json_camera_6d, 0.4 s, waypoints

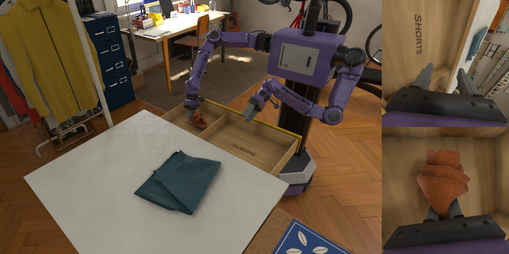R 8 -48 1464, -1 97 23, -64 17 -75, 19. L 288 -50 1228, -62 79 -4, -42 -37 -83, 60. Base. Camera 1567, -5 -80 -60
{"right": {"position": [0.008, -0.048, 1.464], "rotation": [0.769, 0.156, -0.619, -0.639, 0.175, -0.749], "gripper": 0.019}, "left": {"position": [0.288, -0.050, 1.228], "rotation": [0.666, 0.491, -0.562, -0.421, -0.374, -0.826], "gripper": 0.060}, "base": [0.000, 0.000, 0.000]}

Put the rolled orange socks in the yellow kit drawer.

{"right": {"position": [0.047, -0.061, 1.509], "rotation": [0.726, 0.173, -0.666, -0.667, 0.413, -0.620], "gripper": 0.013}, "left": {"position": [0.289, -0.050, 1.228], "rotation": [0.666, 0.491, -0.561, -0.421, -0.374, -0.827], "gripper": 0.060}, "base": [0.000, 0.000, 0.000]}
